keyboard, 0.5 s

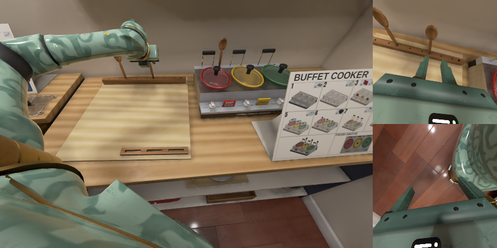R 277 902 -245, -13 97 -22, -87 0 49, 110. L -167 276 599, -5 64 77, 100 1 6, 31. Base. Head 30 50. Camera 1309, 0 77 64, 100 0 0

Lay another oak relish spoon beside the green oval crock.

L> a14 f29 w27 e7 j1
